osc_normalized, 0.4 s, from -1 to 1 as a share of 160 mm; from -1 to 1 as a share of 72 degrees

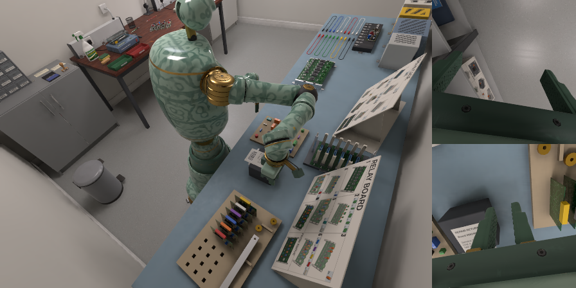R 98 -554 986, 0 -1 -100, -88 -47 0, 22. L 398 105 706, 0 0 -100, 0 100 0, 110. Base. Camera -166 -869 1697, 16 62 -77, 89 -42 -15

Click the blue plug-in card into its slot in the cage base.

[-0.558, -0.101, -0.009, -0.004, 0.001, -0.017, 0.60, 0.000, 0.000, 0.000, 0.000, 0.000, 0.000, -1.00, 0.000, 0.000, 0.000]
